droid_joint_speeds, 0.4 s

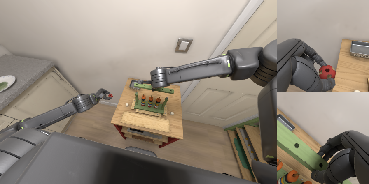R joints 106 17 -117 114 56 -70 109, 484 0 1076, 0 0 -100, 100 -1 0, 23, tips 12 21 105, 20 57 105, 5 57 105, -8 36 47, -18 35 43. L joints -24 65 -7 135 12 -51 106, 414 273 998, 33 -47 -82, -82 -57 0, 15, tips 14 -21 104, 13 -58 105, 6 -38 53, -8 -36 47, -18 -35 43. Torso joints 851. Base. Head 12 54. Camera 125 17 1511, 57 12 -81, 21 -98 0

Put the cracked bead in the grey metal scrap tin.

[0.04, 0.01, 0.02, 0.02, 0.04, -0.01, -0.01, 0.90, 0.000, 0.000, 0.000, 0.000, 0.000, 0.000, 0.000, 0.000, 0.000, 0.000, 0.000, 0.000, 0.000, 0.000, 0.000, -0.01, 0.04, 0.03, 0.04, 0.03, -0.02, 0.03, 1.00, 0.000, 0.000, 0.000, 0.000, 0.000, 0.000, 0.000, 0.000, 0.000, 0.000, 0.000, 0.000, 0.000, 0.000, 0.000, -0.085, 0.000, 0.000, 0.000, 0.00, 0.00]
